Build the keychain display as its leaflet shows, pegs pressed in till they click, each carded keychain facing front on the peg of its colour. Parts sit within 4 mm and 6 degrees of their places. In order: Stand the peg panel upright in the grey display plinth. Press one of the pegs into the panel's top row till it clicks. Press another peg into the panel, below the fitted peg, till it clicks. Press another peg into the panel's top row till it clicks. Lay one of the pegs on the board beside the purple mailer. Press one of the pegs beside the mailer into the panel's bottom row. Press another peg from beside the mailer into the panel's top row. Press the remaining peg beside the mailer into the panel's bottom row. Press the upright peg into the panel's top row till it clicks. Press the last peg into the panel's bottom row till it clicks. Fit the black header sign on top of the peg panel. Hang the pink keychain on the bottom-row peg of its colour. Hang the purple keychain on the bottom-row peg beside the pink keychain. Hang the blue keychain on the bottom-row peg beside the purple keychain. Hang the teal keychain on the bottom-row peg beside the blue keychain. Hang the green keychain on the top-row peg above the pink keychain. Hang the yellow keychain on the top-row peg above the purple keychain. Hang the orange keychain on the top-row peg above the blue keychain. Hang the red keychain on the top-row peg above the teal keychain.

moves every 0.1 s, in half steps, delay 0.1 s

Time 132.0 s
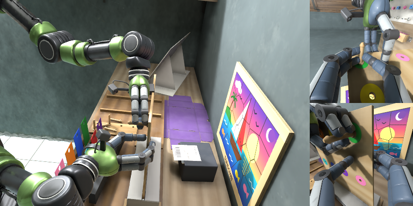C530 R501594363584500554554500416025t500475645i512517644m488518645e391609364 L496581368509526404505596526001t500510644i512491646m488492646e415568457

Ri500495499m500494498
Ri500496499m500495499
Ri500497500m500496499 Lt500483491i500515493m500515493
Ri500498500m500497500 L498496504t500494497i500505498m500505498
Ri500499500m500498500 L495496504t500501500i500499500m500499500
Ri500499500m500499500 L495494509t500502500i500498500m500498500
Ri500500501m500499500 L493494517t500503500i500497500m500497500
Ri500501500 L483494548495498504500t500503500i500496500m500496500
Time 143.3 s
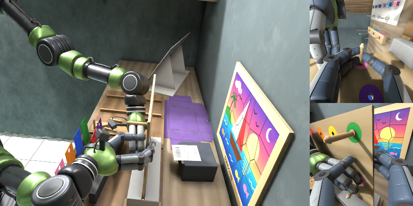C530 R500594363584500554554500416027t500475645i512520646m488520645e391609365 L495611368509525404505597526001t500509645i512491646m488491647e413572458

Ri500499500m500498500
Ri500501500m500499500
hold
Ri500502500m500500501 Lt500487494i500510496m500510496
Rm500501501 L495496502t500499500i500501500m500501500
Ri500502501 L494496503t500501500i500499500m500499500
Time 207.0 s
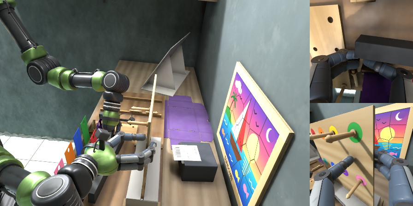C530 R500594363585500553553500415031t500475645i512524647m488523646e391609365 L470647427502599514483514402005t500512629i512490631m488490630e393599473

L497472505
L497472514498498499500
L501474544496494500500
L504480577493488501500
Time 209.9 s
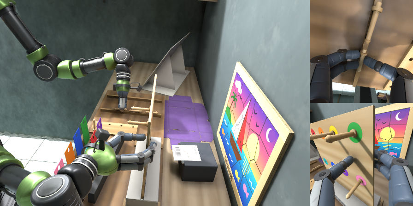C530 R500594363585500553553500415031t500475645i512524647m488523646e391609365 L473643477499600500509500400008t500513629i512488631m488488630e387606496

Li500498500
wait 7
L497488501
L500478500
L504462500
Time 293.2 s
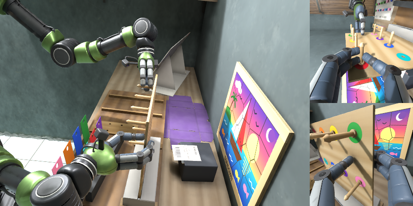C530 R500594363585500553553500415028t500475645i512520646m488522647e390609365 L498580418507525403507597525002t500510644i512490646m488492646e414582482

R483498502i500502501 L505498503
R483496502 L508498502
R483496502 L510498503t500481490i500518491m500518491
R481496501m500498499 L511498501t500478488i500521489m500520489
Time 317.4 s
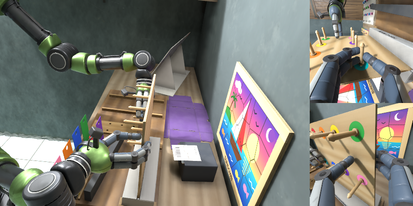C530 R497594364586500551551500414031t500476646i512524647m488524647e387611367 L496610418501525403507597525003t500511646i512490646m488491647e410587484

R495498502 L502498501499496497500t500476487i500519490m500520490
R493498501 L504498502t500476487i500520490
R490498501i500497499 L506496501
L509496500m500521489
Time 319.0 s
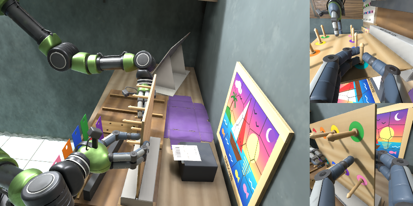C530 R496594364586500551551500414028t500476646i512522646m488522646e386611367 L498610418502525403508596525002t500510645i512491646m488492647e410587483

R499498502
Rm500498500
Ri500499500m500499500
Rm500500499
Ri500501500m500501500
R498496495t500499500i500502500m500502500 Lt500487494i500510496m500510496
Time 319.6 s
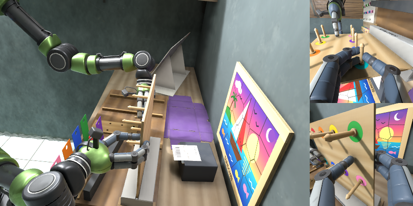C530 R497594364586500550550500414026t500476646i512520646m488520646e386611367 L497610418503525403508596525002t500510645i512491646m488492647e410588484

R501496482i500503501m500503501 L496498503t500501500i500501500m500501500
R491496466i500503501m500503501 L494496506t500502500i500499500m500499500
R471498453 L495496509t500502500i500497500m500497500
R442494448500502500500m500502500 L488494526502504496500t500502500i500496500m500496500
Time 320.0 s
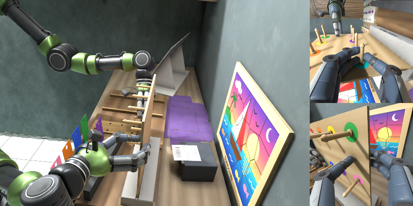C530 R497594361586500550550500414030t500475646i512523646m488522647e387610366 L497610418503525403508596525006t500513645i512489647m488490647e409588484

R411484454499506502500i500501500 L480488550501508489500t500507500i500492500m500491500
R397462456498516504500 L468486560503518477500t500510500i500490500m500488500
R397436451497528505500 L459488546507530463500
R406416443497538505500 L455498524509540450500
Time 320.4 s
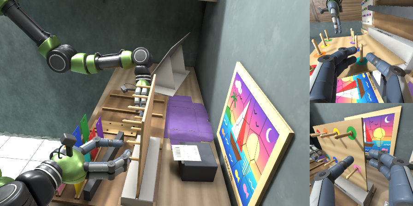C530 R484591352589501546546500411031t500475646i512524647m488524646e381612366 L494609425499526403516595526022t500520645i512481647m488481647e408590486

R412404436498542508500 L454506505510546444500
R415400434498544508500 L458516493511548442500
R415398434498546508500 L463524485511550442500
R428414448497538505500 L469532481511550442500
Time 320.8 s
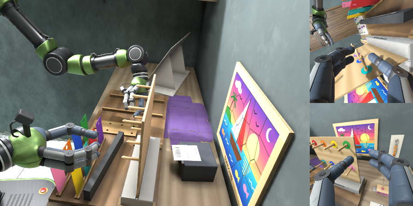C530 R470577342597506525525500403031t500475646i512524647m488524646e372615369 L487610426485534407549584522029t500523645i512478647m488477647e404594487

R452444467498526504500 L472538476512548440500
L476542473512548440500
L478546470512548440500
L480548469513548441500
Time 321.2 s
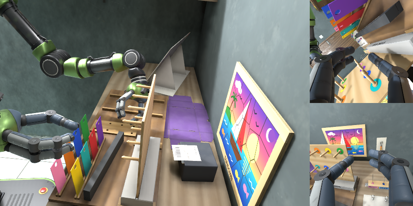C530 R463568336599509511511500401031t500475646i512524647m488524646e370615368 L483616422473546415578562509029t500523645i512478647m488477647e401596485

L481550467513548441500
L479550468512546440500
L469554470510546439500
L468546476509538450500
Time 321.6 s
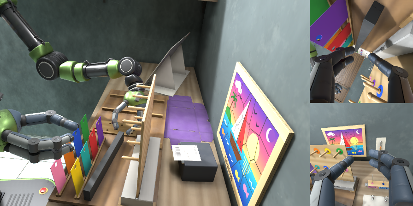C530 R463568336599509511511500401031t500475646i512524647m488524646e370615368 L480625417469561427593535490029t500523645i512478647m488477647e398597482

L475530484506524467500
hold
L494504499501504494500
hold
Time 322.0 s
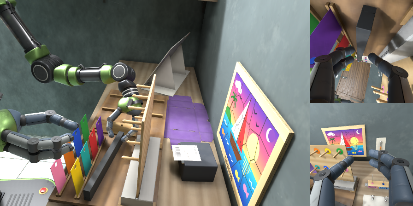C530 R463568336599509511511500401031t500475646i512524647m488524646e369615368 L477630414472569433596518478029t500523645i512478647m488477647e394601481

hold
hold
L491512484
L484528466500498500500
L480538457
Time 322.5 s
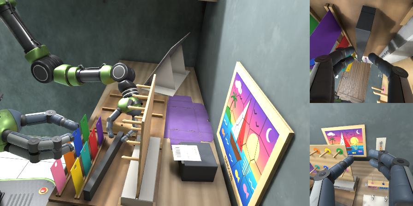C530 R463568336599509511511500401031t500475646i512524647m488524646e370615368 L476631414472569433596517477029t500523645i512478647m488477647e393601481

L480540457
L484534466
L486528475
L490516485
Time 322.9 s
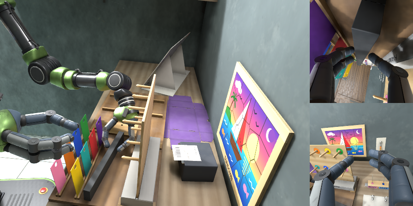C530 R463568336599509511511500401031t500475646i512524647m488524646e370615368 L474637407472569433596517478029t500523645i512478647m488477647e391602478

hold
L496500498
hold
hold
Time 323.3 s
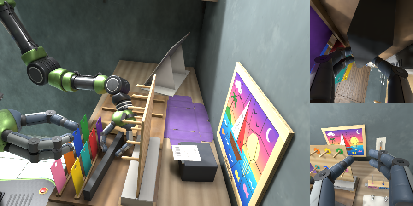C530 R463568336599509511511500401031t500475646i512524647m488524646e370615368 L473639405472569433596517478029t500523645i512478647m488477647e390602478

hold
hold
hold
L499498502
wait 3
L497498501t500495500i500505500m500506500
hold
L498498499t500495500i500505500m500506500
Lt500495500i500505500m500506499
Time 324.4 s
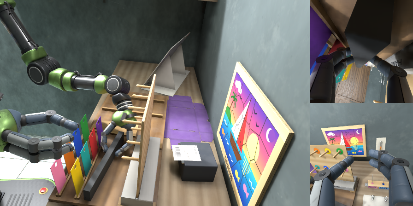C530 R463568336599509511511500401031t500475646i512524647m488524646e370615368 L473639405472569433596517478022t500520645i512481647m488481647e391602477

Lt500499500i500505500m500502499
L497498501t500501500i500505500
L497490501t500494498i500504499m500506498
L497482505t500480492i500512495m500515495
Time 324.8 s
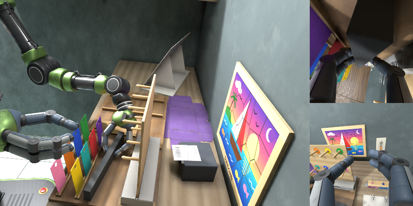C530 R463568336599509511511500401031t500475646i512524647m488524646e370615368 L473639405472569433596517478018t500519646i512485647m488482647e391602477

L499474518t500469484i500521490m500523490
L501472537t500467481i500524487m500526488
L502472560t500469482i500525487
L500476575497500501500
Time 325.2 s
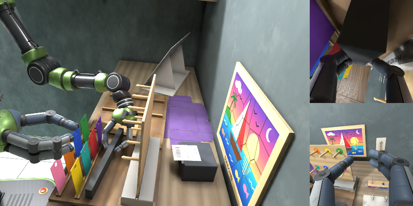C530 R463568336599509511511500401031t500475646i512524647m488524646e370615368 L473636407472569433596517478014t500515645i512486647m488484646e391602478

L500478584
L499482581
L499488561
hold
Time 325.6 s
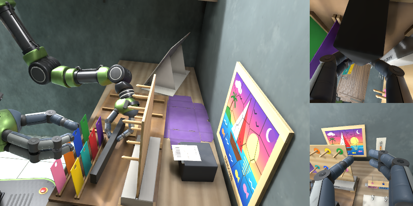C530 R463568336599509511511500401031t500475646i512524647m488524646e370615368 L473633419472568432596517478013t500515644i512486646m488484646e389604483

hold
hold
hold
hold
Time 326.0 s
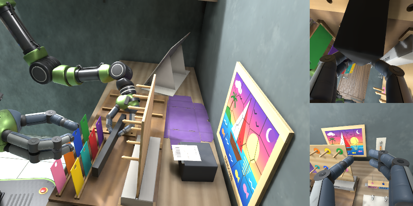C530 R463568336599509511511500401031t500475646i512524647m488524646e370615368 L474632423472568432596518478013t500515644i512486646m488484646e389604485

L506454506
L514412508499498497500
L509372505497496496500
L493362501497494496500
L475358491497494496500
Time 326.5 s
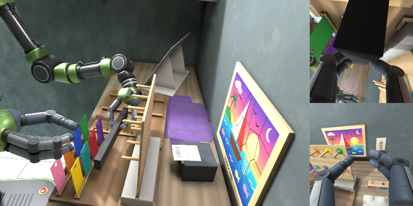C530 R463568336599509511511500401031t500475646i512524647m488524646e370615368 L476622423473568432596516479013t500515644i512486646m488484646e392603485

L466358484497494496500
L464360478497494496500
L467362473497494496500
L478364465496494498500
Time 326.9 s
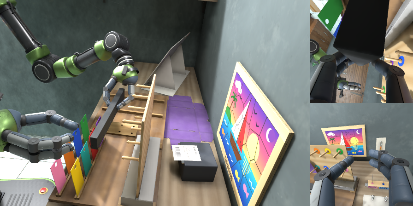C530 R463568336599509511511500401031t500475646i512524647m488524646e370615368 L472600421477568430597514482013t500515644i512486646m488484646e394601483

L491364457
L511370449497496501500
L530374444497496501500
L548380440t500471484i500526487m500527487
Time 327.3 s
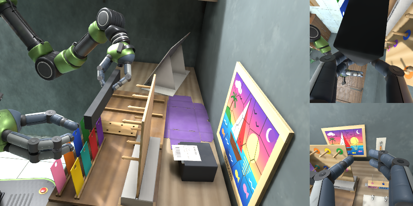C530 R463568336599509511511500401031t500475646i512524647m488524646e370615368 L470579415480568429598513485013t500515644i512486646m488484646e401595477

L555390441496496500500
L542420457
L521454477
hold
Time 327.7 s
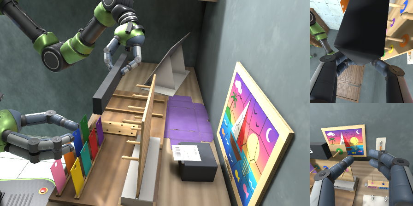C530 R463568336599509511511500401031t500475646i512524647m488524646e369615368 L478562405481567428598513487013t500515644i512486646m488484646e412581470

hold
hold
hold
hold
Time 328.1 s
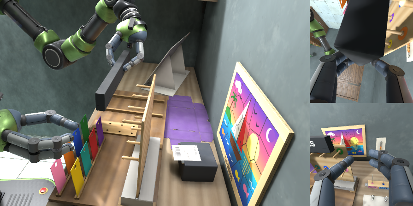C530 R463568336599509511511500401031t500475646i512524647m488524646e369615368 L479560404482566427598513487013t500515644i512486646m488484646e413579469

hold
L496500503
L496500503500500500500
hold
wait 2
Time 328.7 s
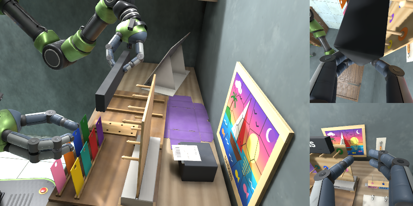C530 R463568336599509511511500401031t500475646i512524647m488524646e369615368 L479560404482566428598513487013t500515644i512486646m488484646e412580469

L532498499499500502500
L567498498496502503500
L598498499
L607500499496502503500
L598502499496500503500
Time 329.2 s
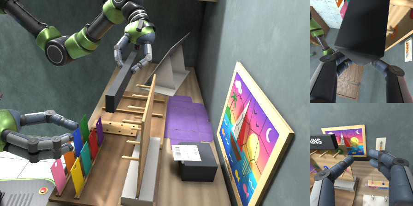C530 R463568336599509511511500401031t500475646i512524647m488524646e369615368 L487560403480565427598514486013t500515644i512486646m488484646e416574470

L581506498
L551514498
L527518501
L510516503
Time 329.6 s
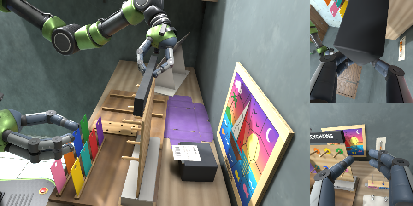C530 R463568336599509511511500401031t500475646i512524647m488524646e369615368 L500561403478564426598516485013t500515644i512486646m488484646e423563470

hold
hold
hold
hold
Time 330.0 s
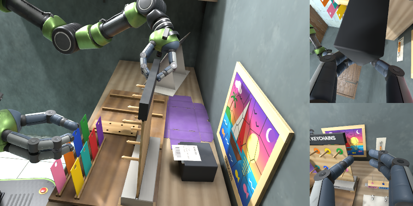C530 R463568336599509511511500401031t500475646i512524647m488524646e369615368 L503564403479564426598515486013t500515644i512486646m488484646e423563470

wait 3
L496496503
hold
Lt500471485i500527486
hold
hold
L497498501500500500500
L497502501502498501500
L496504500
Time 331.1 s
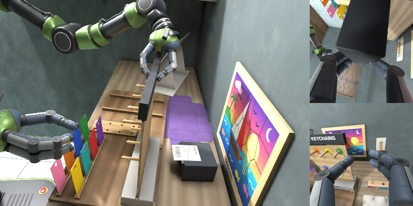C530 R463568336599509511511500401031t500475646i512524647m488524646e369615368 L503564403479564426598515486013t500516645i512486646m488484646e423563470

L496506500
L495508502
L496510503
L496512503
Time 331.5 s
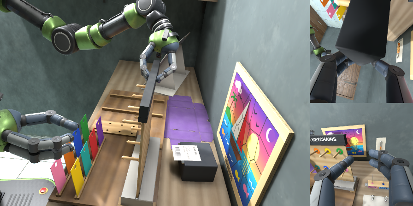C530 R463568336599509511511500401031t500475646i512524647m488524646e369615368 L503565402479565427598516487013t500516645i512486646m488484646e423564470

L498514504
L496514503
L496512503
hold
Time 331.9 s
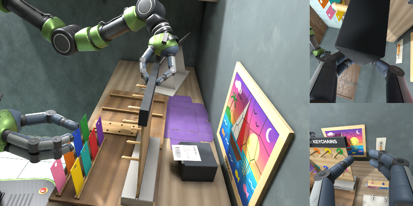C530 R463568336599509511511500401031t500475646i512524647m488524646e369615368 L503567402479565427598516487013t500516645i512486646m488484646e422565470

hold
hold
hold
R497540510t500505500i500495500m500495500 Lt500485494i500514494m500514495
R499582518 Lt500501500i500501500m500501500
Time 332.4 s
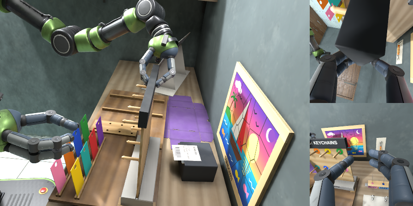C530 R463568336599509511511500401031t500475646i512524647m488524646e369615368 L502569402479565427598516487013t500516645i512486646m488484646e422566470

R500618525t500501500i500499500m500499500 Lt500501500i500499500m500499500
R501630528t500507498i500495499m500495499 L498496504t500502500i500497500m500497500
R501634528t500501500i500499500m500499500 L499494506t500502500i500496500m500496500
R499628527 L501490512t500505500i500493500m500495500
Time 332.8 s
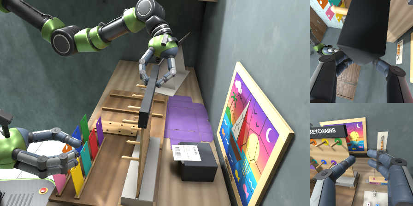C530 R463583338599509511511500401023t500480645i512520647m488520646e364617377 L502568402479565427598516487018t500518645i512484647m488482647e422565470

R498594521 L504472530t500505500
L508450545i500496500
Rt500499500 L499434552501500498500
L481434544504502497500
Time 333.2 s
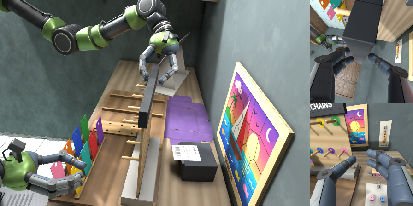C530 R464600342599508511511500401021t500481645i512519647m488519646e359618384 L503565406479565427598516487029t500523645i512478647m488477647e423564472

L438460510507502492500
R497498501 L403486477510502490500
L407504466
L440504477506500494500
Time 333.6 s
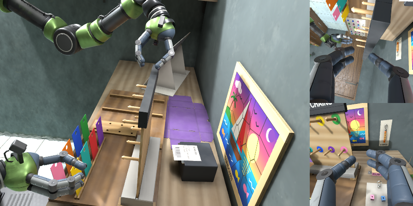C530 R464601342599509511511500401022t500480645i512519647m488519646e359618384 L497558409481567429598513487030t500524645i512477647m488477647e422566472

L474502493
hold
hold
hold
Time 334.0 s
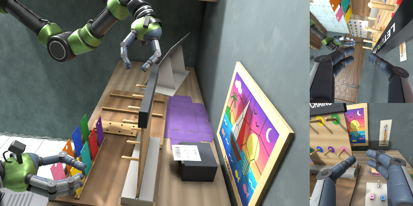C530 R463601342599509511511500401022t500480645i512519647m488519646e359618384 L490559406483570430599511487030t500524645i512477647m488477647e418572470

R497498501 L460526476505500496500t500496501i500505500m500506500
R498498499 L424556452510500490500
L394586431513500484500t500495500i500505500m500506500
L388600426514500483500t500498499i500501499m500502499
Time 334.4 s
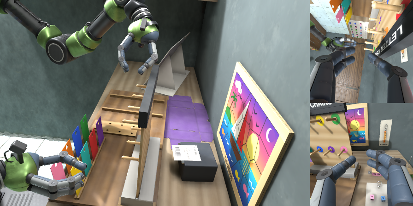C530 R464601342599509511511500401022t500480645i512519647m488519646e359618384 L486562404484571432599509487024t500521646i512480647m488481647e415575468

L390608425514500483500t500492497i500506498m500507498
R498498504 L396612428514500483500t500497500i500502500m500501500
L395614430516498483500t500493498i500505499m500506498
L397616431514498483500t500487495i500510497m500511496
